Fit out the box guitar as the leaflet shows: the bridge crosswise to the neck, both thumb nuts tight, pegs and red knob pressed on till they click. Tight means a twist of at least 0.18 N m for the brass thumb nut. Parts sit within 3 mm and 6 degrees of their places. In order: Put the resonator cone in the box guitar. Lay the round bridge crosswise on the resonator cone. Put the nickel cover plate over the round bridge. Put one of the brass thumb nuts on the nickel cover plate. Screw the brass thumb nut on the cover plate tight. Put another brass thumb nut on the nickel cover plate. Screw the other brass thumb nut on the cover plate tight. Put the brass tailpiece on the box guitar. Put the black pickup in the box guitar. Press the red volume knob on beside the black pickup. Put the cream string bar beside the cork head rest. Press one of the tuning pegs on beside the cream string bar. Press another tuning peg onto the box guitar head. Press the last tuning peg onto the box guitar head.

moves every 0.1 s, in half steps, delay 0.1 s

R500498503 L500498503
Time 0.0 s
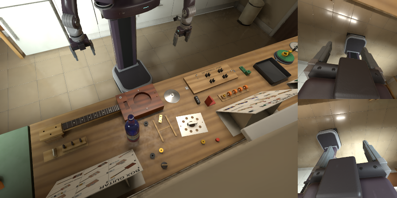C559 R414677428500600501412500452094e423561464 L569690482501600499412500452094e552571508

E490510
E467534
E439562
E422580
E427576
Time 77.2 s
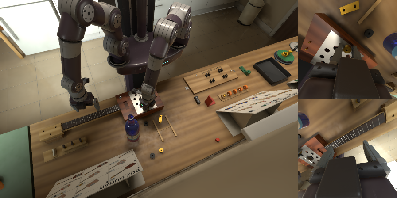C559 R430690344500600500400500493094e448573377 L508720362500600501448500415032e524602391

hold
hold
L501498503500550500468
L501498503499598502500
L501500503499622502500
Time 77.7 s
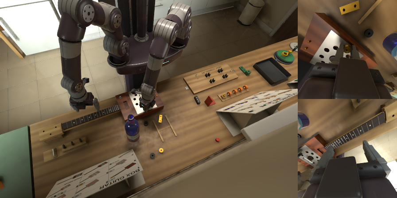C559 R430690344500600500400500493094e448573377 L508720362500600500433500425024e524602391

L501500503499624502500
L501500503500626500500
L501500503500624500500
L501500503500624500500
L501500503502622501500
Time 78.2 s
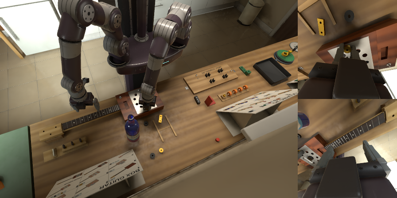C559 R430690344500600500400500493094e448573377 L508720362500600500404500527024e524602392

L501500503502622501500
L501500503501624503500
L501500503499624502500
L501500503499622502500
L501500503500624500500
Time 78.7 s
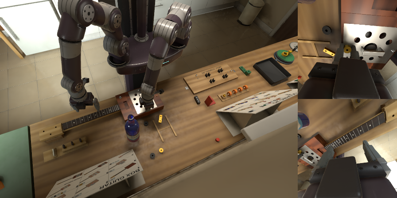C559 R430690344500600500400500493094e448573377 L508720362500600500481500598024e524602392

L501500503500626500500
L501500503502626501500
L501500503502622501500
L501498503501624503500
L501498503499620502500
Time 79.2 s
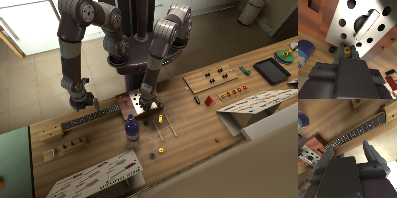C559 R430690344500600500400500493094e448573377 L508720362500600500580500560023e523602392

L501498503500494500500
hold
hold
hold
hold
L502498501500526500500
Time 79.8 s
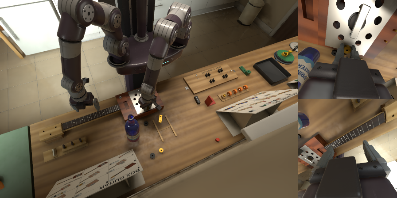C559 R430690345500600500400500493094e448573377 L508720362500600500585500552023e524602392

L502498501500550500500
L502498501500542500500
hold
hold
hold
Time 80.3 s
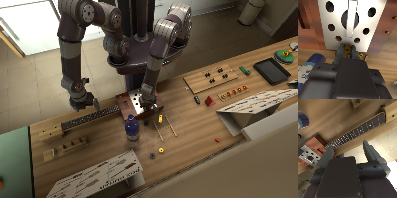C559 R430690344500600500400500493094e448573377 L508720361500600500595500532023e524602391

L501498503500502500524
hold
hold
hold
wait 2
R501498503500500500460 L503472503
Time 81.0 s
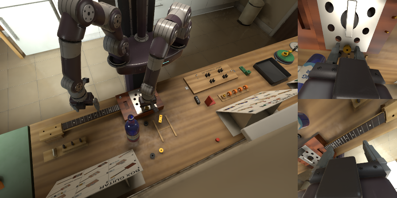C559 R430690344500600500400500493094e448573377 L508720362500600500595500531047e524602391

R507498503500500500460 L512446507500496500500
R535502505500496500460 L542434518498472499500
R570508507500490500487 L575442533500444500500
R602512507500474500500 L601456543500420500500
R621514508498460499500 L617470547501406498500
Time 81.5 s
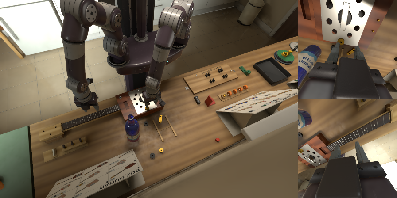C559 R437691345500600501400500490048e451572376 L516709365500600500587500549047e530591397

R629516509498450499500 L622478551501398498500
R631516509499448497500 L620482550501396498500
R635518511501448498500 L622482551501394496500
R635518511499448497500 L623482553503396497500
R638516510500448496500 L622482555501396496500
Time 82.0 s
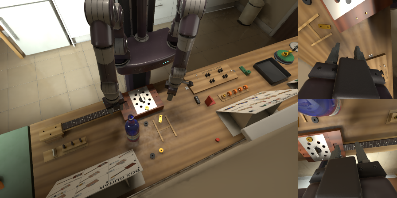C559 R469696347498600500413499451048e469573374 L547703377500600499517501599047e549581404

R638516510500448496500 L621482559501394496500
R633516504501448496500 L615484563501396496500
R631518494501448496500 L613484569501396498500
R622518467500448496500 L609482574501396496500
R610516437500448496500 L605482578503396497500
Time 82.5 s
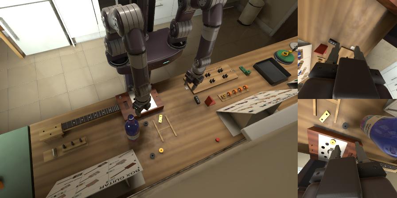C559 R503701347498600500444499417048e490579372 L578699392499600499431500572047e568576414

R585514406500448496500 L604482580503396497500
R560514386499448497500 L602482582503396497500
R543512375499448497500 L601482583503396497500
R534516376499448497500 L599482583503396497500
R530530381497450497500 L598484580503400499500
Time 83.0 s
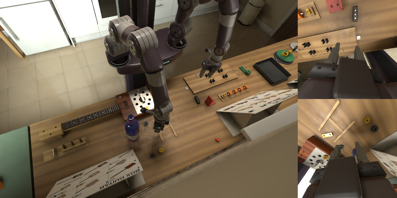C559 R523705323499600501487501401048e500593359 L605694412499600499401499488047e582573429

R527546397496454499500 L590484573503412499500
R518558425496466499500 L575486563505442498500
R510562452496478499500 L560488551503472497500
R503552475 L534494530
R499536491496496499500 L512496513503498499500
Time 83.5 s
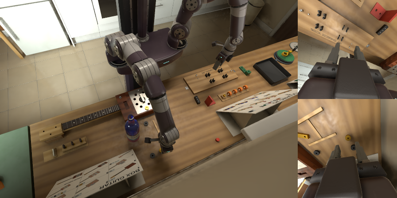C559 R530718301499600501522501402048e504615346 L626691429499600500427499432047e591574439

R497518497
R498510499
hold
hold
L497498501
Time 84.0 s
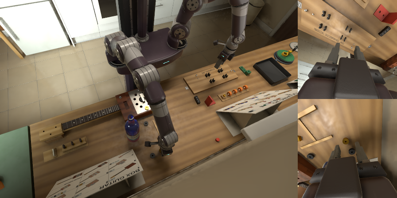C559 R530723300500600500524500403048e504619345 L628691431500600501427500431047e592575440

hold
hold
hold
R497498501
L496498500
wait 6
R495526507501500498500
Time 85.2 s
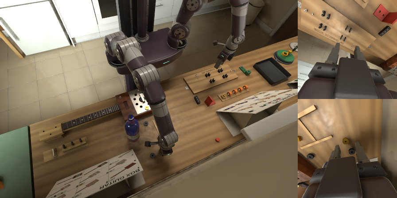C559 R530723300500600500524500403048e504619345 L628691430500600501427500431047e592574439

R495552513
R494558511 L498498499
R497544503
R497524501
hold
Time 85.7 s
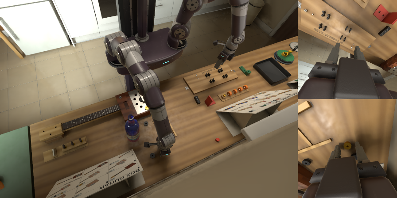C559 R529734301500600500524500403048e504627344 L628691430500600501427500431047e592574439

hold
hold
R497498501500500500460
R497498501500500500460
R499498502500500500463
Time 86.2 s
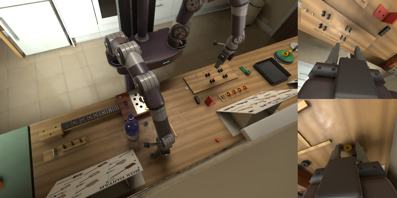C559 R529735301500600500524500403037e505627344 L628691430500600501427500431047e592574439

hold
hold
hold
R498468499
R497436501500494500500
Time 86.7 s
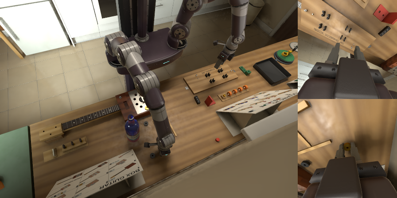C559 R529735302500600500524500403023e505627344 L628691430500600501427500431047e592574439

R502406511500466500500
R506394530500434500500
R518404558500414500500
R529422586499404502500
R537454610501402503500
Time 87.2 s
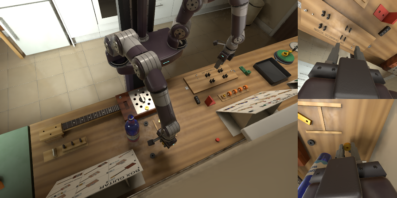C559 R532712309501600499566499425023e504607350 L628691430500600501427500431047e592575439

R542480621502402501500
R541496618502406501500
R537498610502416501500
R530498595502446501500
R523500575503476499500
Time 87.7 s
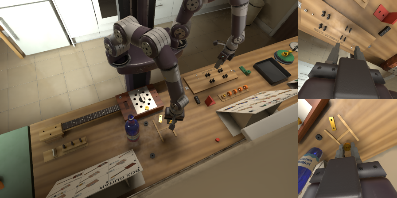C559 R542707337500600499600500494023e511595366 L628691430500600501427500431047e592575439

R511500543503492499500
hold
hold
hold
R499498502
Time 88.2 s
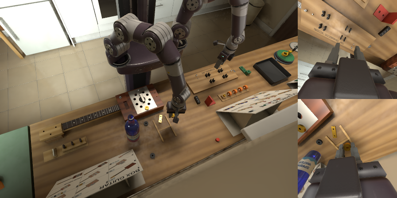C559 R545708345500600500600500500023e513593371 L628691430500600501427500431047e592575439

B495495500
B487487500
B478477500
B470469499
B463462499
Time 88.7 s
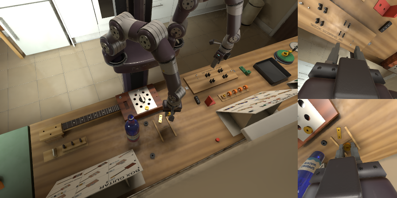C559 R537708348500600500600500500023e507593374 L620691433499600501427500431047e585574442

B458456499
B455453500
B454452500
B454453499
B457456499
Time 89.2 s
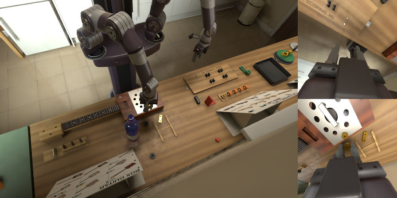C559 R506708359500600500600500500023e478593384 L589691444500600501427500431047e556574452

B463461499
B470468500
B477476500
B485485500
hold
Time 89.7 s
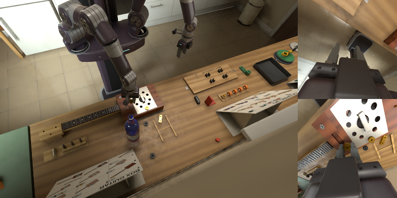C559 R483707367500600500600500500023e453593393 L566690452500600501427500432047e532575461

hold
hold
hold
hold
hold
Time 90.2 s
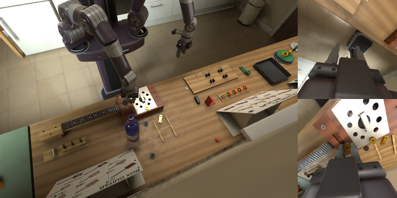C559 R483708367500600500600500500023e451593394 L566691452499600501427500432047e530575462

hold
hold
R507498526500486500500
R516498555500468500500
R522498577498442499500
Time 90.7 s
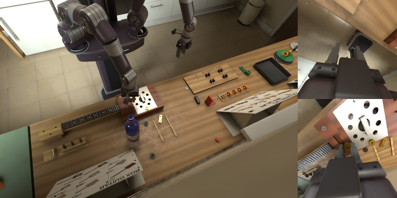C559 R484708371500600500600500507023e452593395 L566691452500600501427500432047e530575462

R523500586500424500500
R526502585500416500500
R523508581502420501500
R521510568503434499500
R514514552501452498500
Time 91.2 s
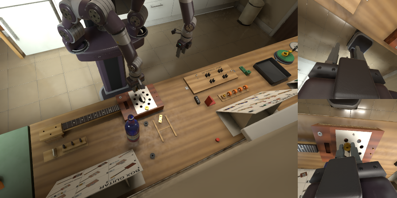C559 R491709391499600499575501567023e457591407 L566691453500600501427500432047e530575462

R507518533501476498500
R502520518
R500514506
R499506502
hold
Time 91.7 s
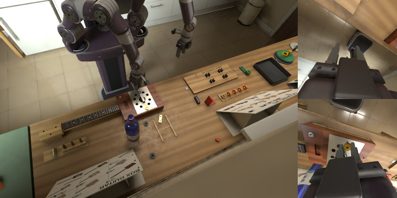C559 R492713397500600500563500577023e461594411 L566691453500600501427500432047e530574462

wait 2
R497498501500498500500
hold
R497500501500500500500
hold
R498498499
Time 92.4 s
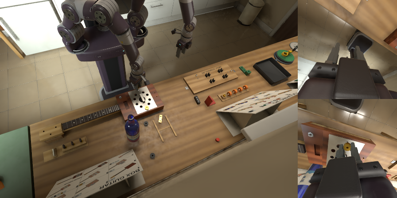C559 R492713397500600500563500578023e461594411 L566691453500600501427500432047e530574462

hold
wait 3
R499500502
R500504500
R501508498
R499510497
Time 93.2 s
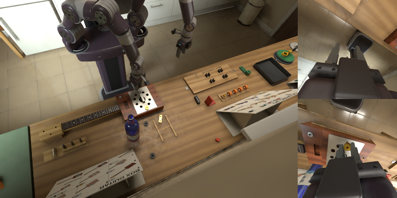C559 R493714397500600500563500578023e461595410 L566691453500600501427500432047e530574462

R499512497
R498510499
R498510499
R497508501
R497510501
